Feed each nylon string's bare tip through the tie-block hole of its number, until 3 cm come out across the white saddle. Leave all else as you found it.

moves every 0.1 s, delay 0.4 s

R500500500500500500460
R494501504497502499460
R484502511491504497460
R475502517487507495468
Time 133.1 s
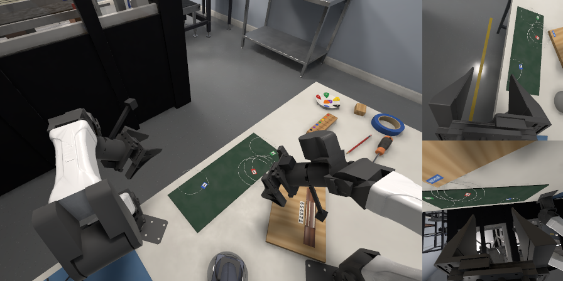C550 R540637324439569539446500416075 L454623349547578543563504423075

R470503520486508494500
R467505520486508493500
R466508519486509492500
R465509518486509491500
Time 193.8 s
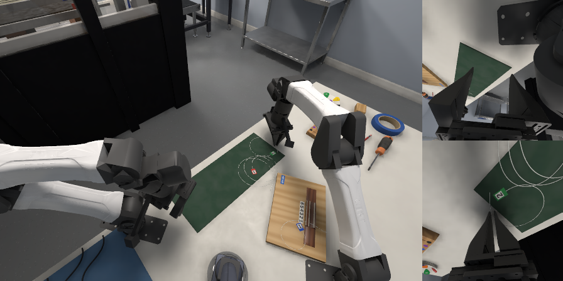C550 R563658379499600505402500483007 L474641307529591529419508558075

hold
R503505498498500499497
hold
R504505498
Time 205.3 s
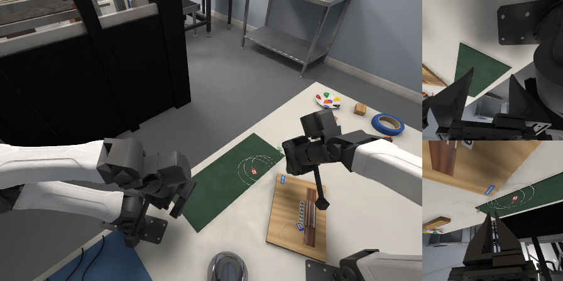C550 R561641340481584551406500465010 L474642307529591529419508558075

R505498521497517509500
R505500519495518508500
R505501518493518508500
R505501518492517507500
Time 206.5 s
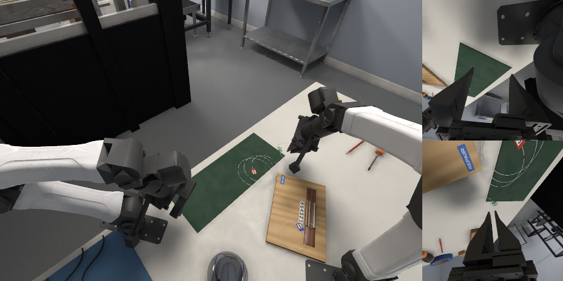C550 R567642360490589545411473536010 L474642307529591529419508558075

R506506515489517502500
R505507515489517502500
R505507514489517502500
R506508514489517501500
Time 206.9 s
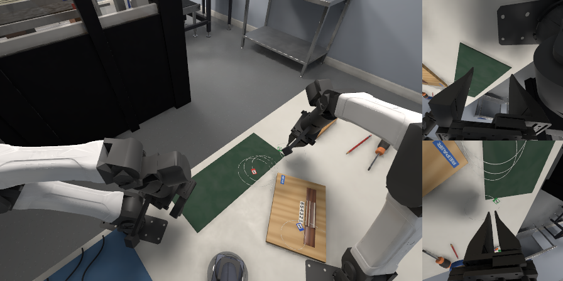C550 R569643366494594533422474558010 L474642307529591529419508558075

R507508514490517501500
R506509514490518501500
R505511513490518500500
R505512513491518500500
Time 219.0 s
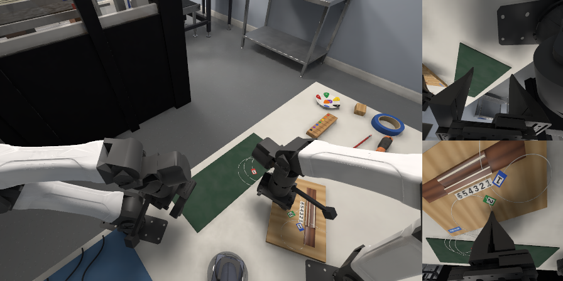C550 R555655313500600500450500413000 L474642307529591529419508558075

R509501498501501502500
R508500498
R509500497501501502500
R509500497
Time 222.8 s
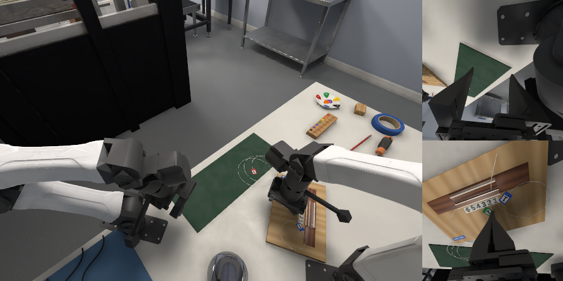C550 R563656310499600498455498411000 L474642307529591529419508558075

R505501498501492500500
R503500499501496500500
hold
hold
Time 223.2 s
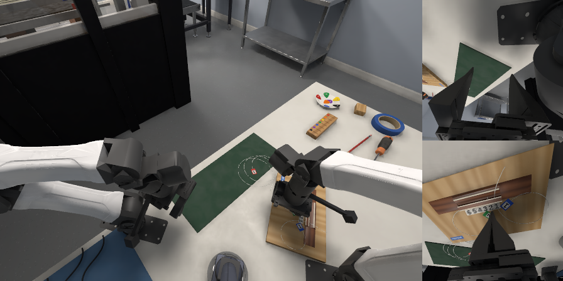C550 R565656308499600500466500406000 L474642307529591529419508558075

hold
hold
hold
hold
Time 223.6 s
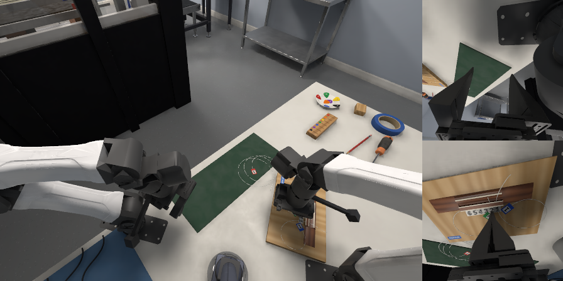C550 R566656308499600500472500404000 L474642307529591529419508558075

hold
R502500499500497499500
R503500499500495499500
R503500498500494499500
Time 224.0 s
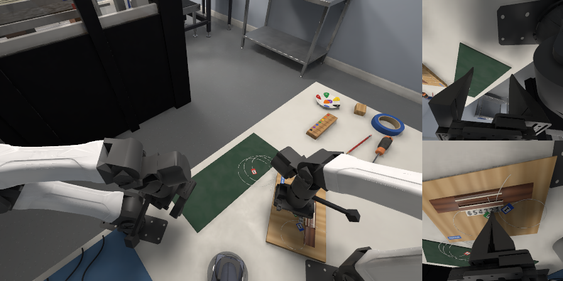C550 R566656308499600500472500404000 L474642307529591529419508558075

R502500498500494500500
hold
R502499498
R502499498500499499500
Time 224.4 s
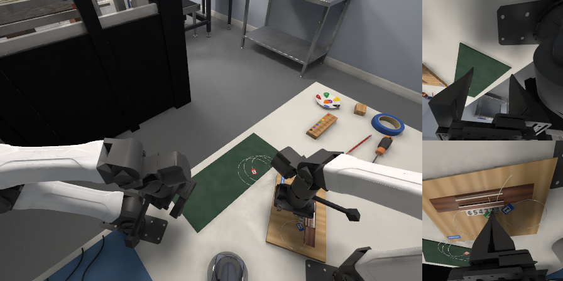C550 R567656308499600500474500403000 L474642307529591529419508558075

hold
hold
R500500498500499500500
R499500498499499501500
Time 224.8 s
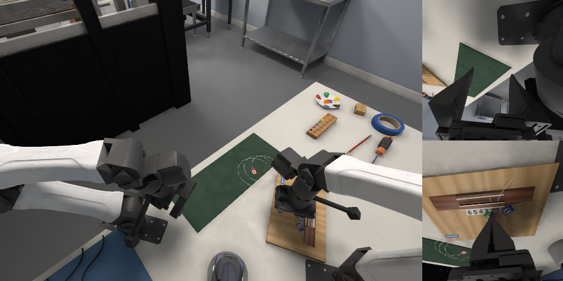C550 R567656308499600500478500402000 L474642307529591529419508558075

hold
hold
hold
R500499499500500500510
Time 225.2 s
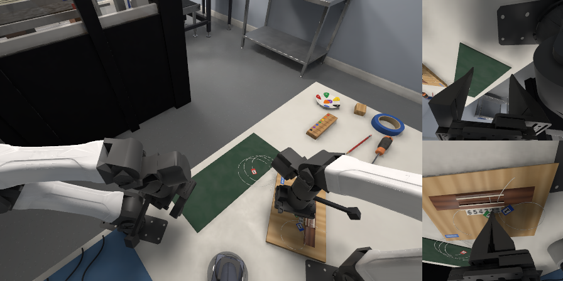C550 R567656308498600500479500402000 L474642307529591529419508558075

hold
hold
hold
hold
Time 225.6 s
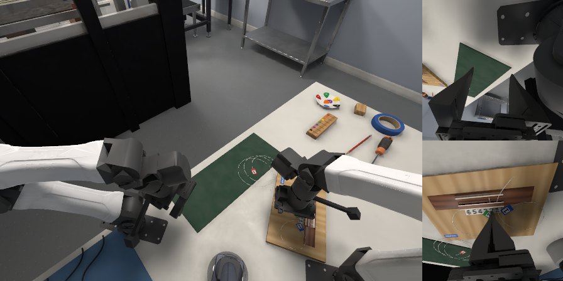C550 R567656307498600500479499402003 L474642307529591529419508558075

R501496499501500504500
R501493499502501508500
R502492500504502513500
R504493499504503516500
R505494498505503517500
R505495497505502517500
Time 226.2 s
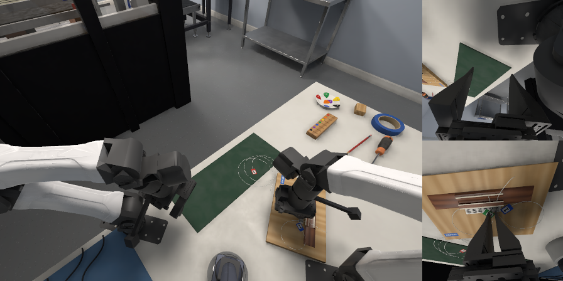C550 R566655308495600501479500402010 L474642307529591529419508558075

R507497496505502517500
R508499495504503518500
R508502495504503518500
R507503495504502517500
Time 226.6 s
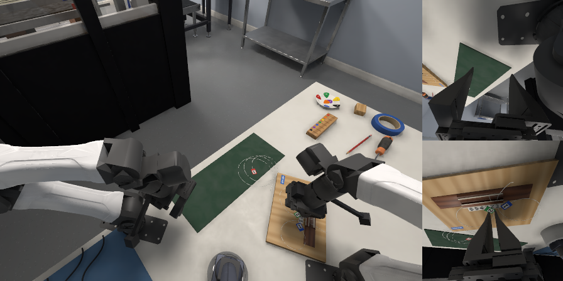C550 R568652308474596508475501403010 L474642307529591529419508558075

R506506495504502516500
R504508495502502514500
R502506496501501510500
R500503497
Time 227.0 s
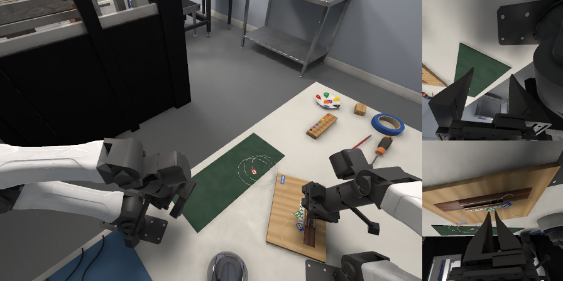C550 R571652307453587515470500404010 L474642307529591529419508558075

hold
hold
R499504498499501500500
R499506499500501499500
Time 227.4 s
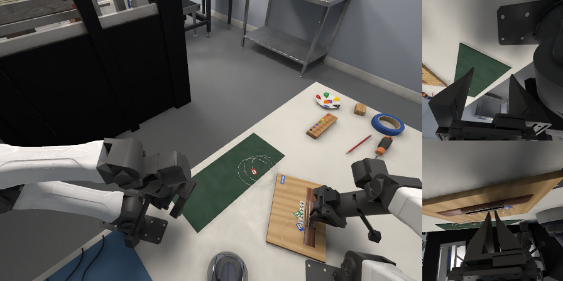C550 R573654306441578520468500405010 L474642307529591529419508558075

R500507499500501499500
R500506498
R500506498
hold
R501505499499500500503
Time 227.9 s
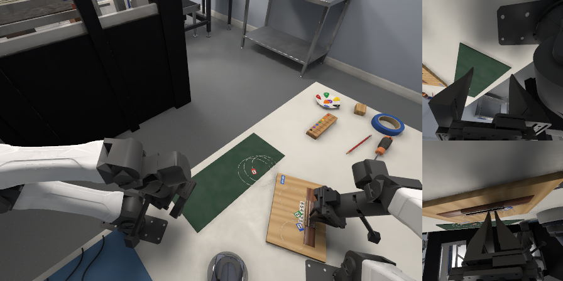C550 R573655306441578520467499405010 L474642307529591529419508558075

hold
R500505498499500500497
hold
hold
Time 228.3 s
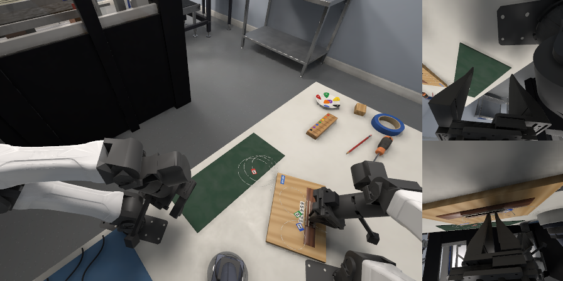C550 R573656306441578520467500406010 L474642307529591529419508558075

hold
hold
hold
hold
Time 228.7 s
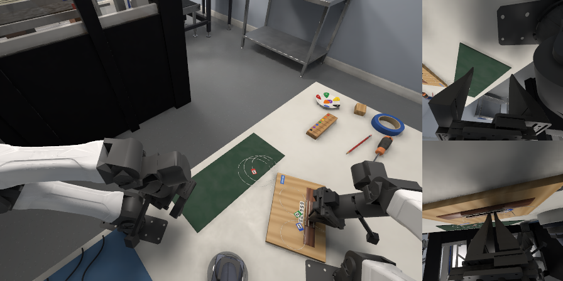C550 R573656306441578520467500406007 L474642307529591529419508558075

R500505498499500499497
hold
hold
hold
hold
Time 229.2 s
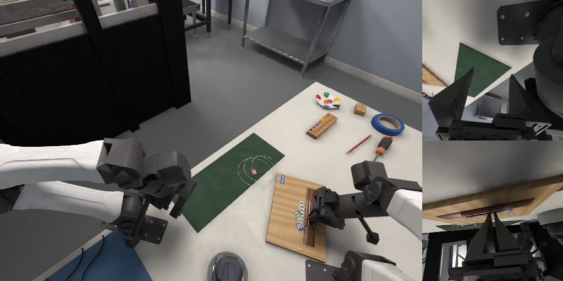C550 R573656306441578520467500406006 L474642307529591529419508558075

hold
hold
R501501498499500498500
R500497499499499496500
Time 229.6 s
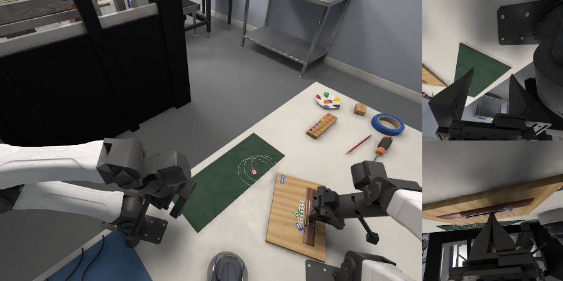C550 R573656306441578521467500406000 L474642307529591529419508558075

R500496500498500494500
R501495501498500493500
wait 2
R500497501500501499500
hold
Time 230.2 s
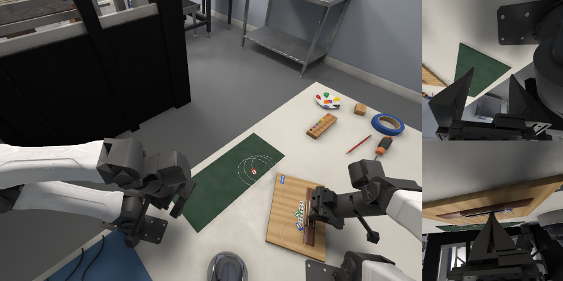C550 R573655306444580519468500405000 L474642307529591529419508558075

hold
hold
hold
hold
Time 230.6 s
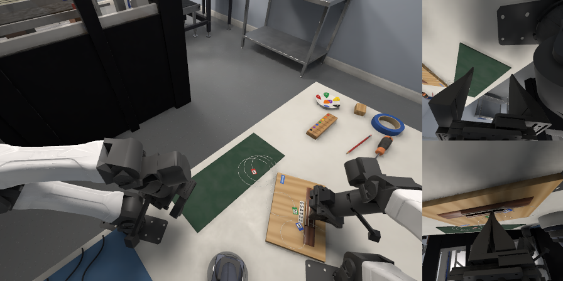C550 R573655306447583518467500405000 L474642307529591529419508558075

hold
hold
hold
hold
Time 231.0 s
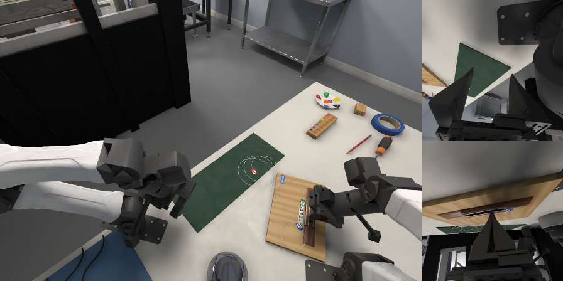C550 R573655306447583518467500406000 L474642307529591529419508558075

hold
hold
hold
hold
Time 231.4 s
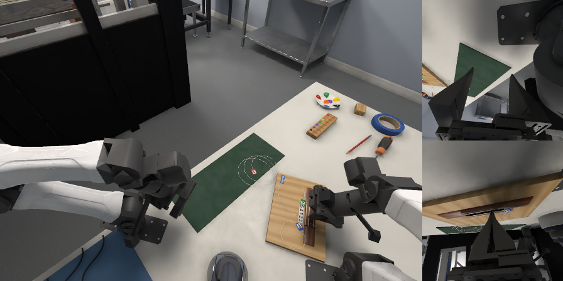C550 R573655306447583518467500406000 L474642307529591529419508558075

hold
hold
hold
hold
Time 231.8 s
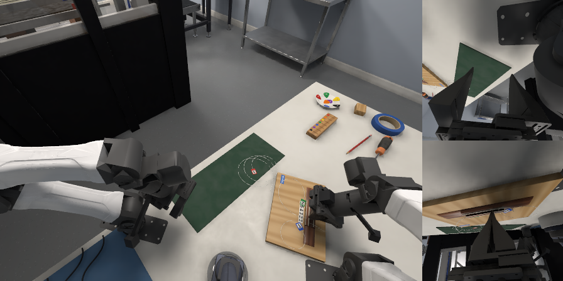C550 R573655306447583518467500406000 L474642307529591529419508558075

hold
hold
hold
hold
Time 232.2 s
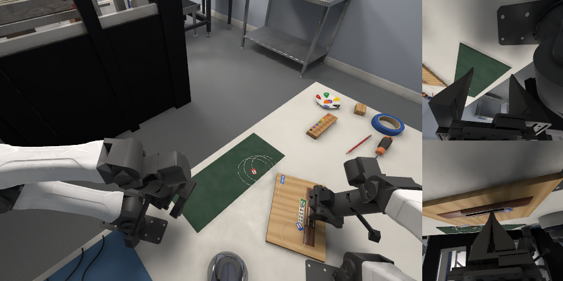C550 R573655306447583518467500406000 L474642307529591529419508558075

hold
hold
hold
hold
hold
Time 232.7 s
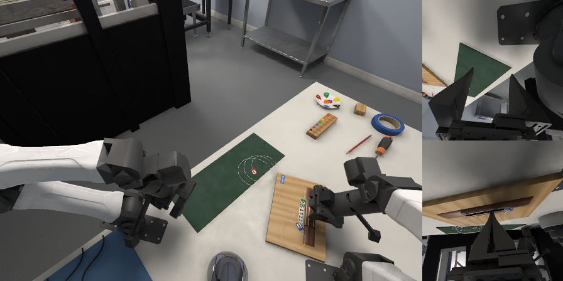C550 R573655306447583518467500406000 L474642307529591529419508558075

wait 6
R502497501500500500500
R504496500
R505495499500500501500
R507496498
R508496498
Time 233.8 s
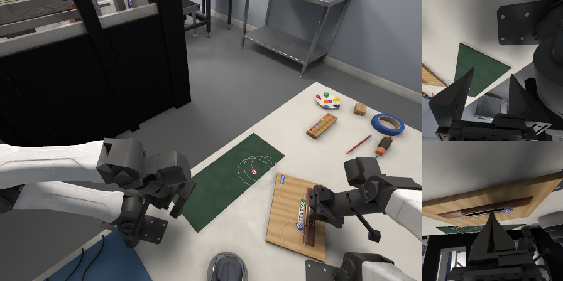C550 R573655306447583518467500406000 L474642307529591529419508558075

R509496498
R509496499
R509496499500500502500
R510496500
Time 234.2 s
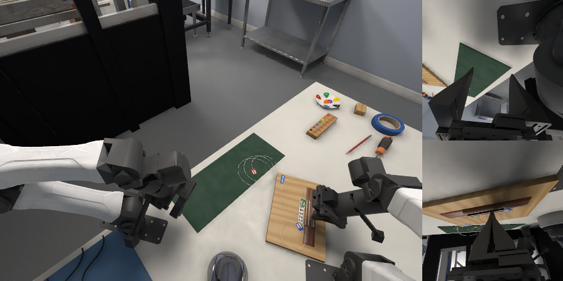C550 R575654305447583518467500406000 L474642307529591529419508558075

R511496500501500501500
R511496502
R511497503
R508497503
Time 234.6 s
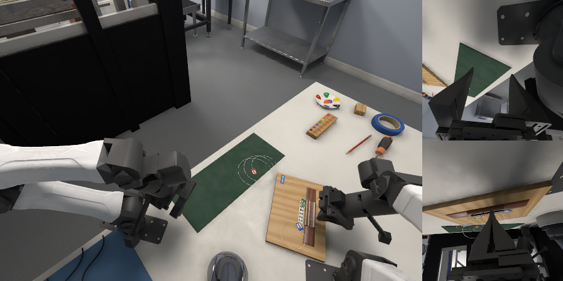C550 R578653305446582518467499406000 L474642307529591529419508558075

hold
R501498502
hold
hold
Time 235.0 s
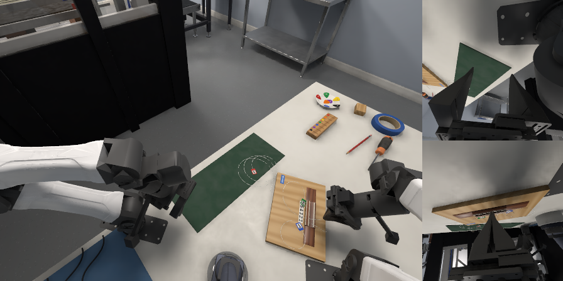C550 R583653305446582519467499406000 L474642307529591529419508558075

hold
hold
hold
hold
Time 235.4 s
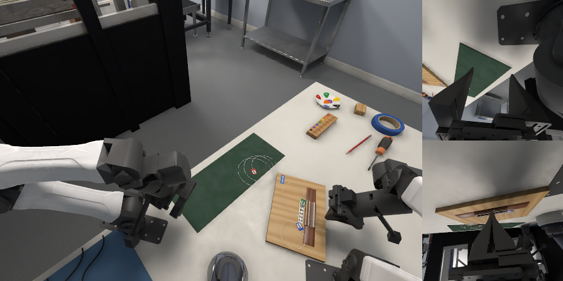C550 R583652305446582519467499406000 L474642307529591529419508558075

hold
hold
hold
hold
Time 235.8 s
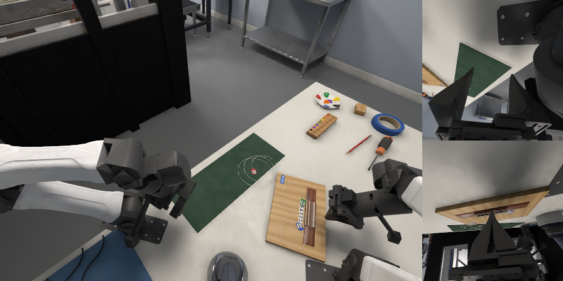C550 R583652305446582519467499406000 L474642307529591529419508558075

R500498502501500501510
hold
hold
hold
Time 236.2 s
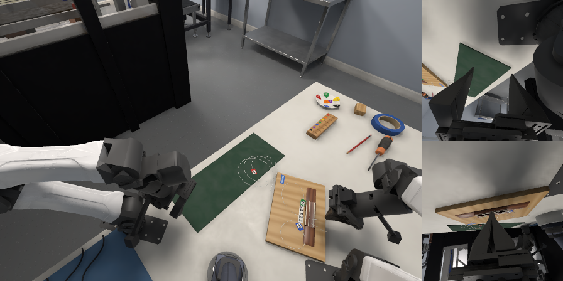C550 R583652305446582519467499406000 L474642307529591529419508558075

hold
R501495501
R502489500
R503482500500501500500
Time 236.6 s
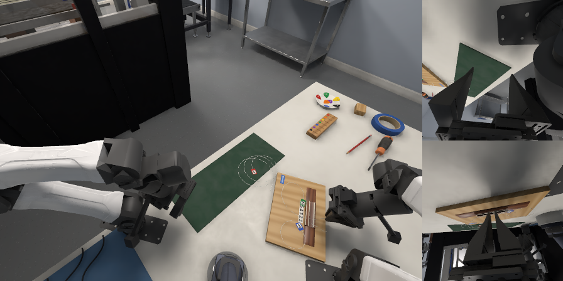C550 R583652305445582519467500406010 L474642307529591529419508558075

R503476501500503499500
R502473502498507498500
R499474503495512497500
R496475505494516496500
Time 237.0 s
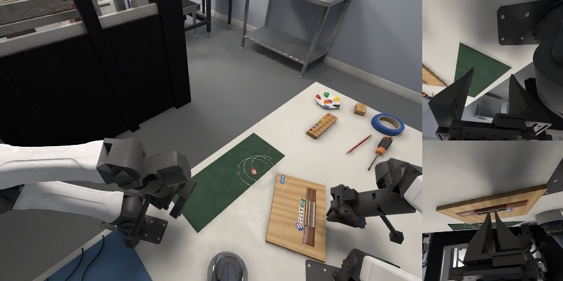C550 R584650304445582518466499406010 L474642307529591529419508558075

R493476509494517496500
R491479512494518496500
R489483515494518496500
R486488516494518496500
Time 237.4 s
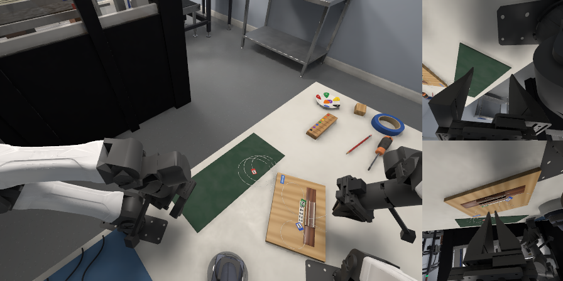C550 R584641305450584521456496410010 L474642307529591529419508558075

R484491518493518497500
R483493518494518497500
R482495518494518496500
R481498518494518496500
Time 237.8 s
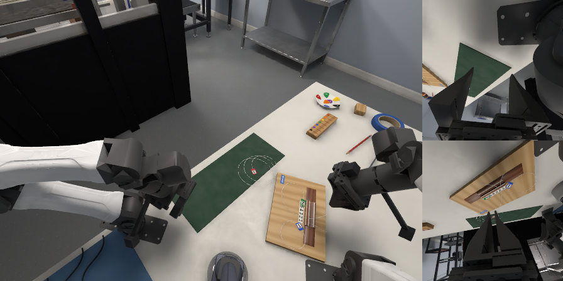C550 R580634309459588524435490424010 L474642307529591529419508558075

R482501518494518496500
R482503519494518497500
R482503519495518497500
R482504519495518497500
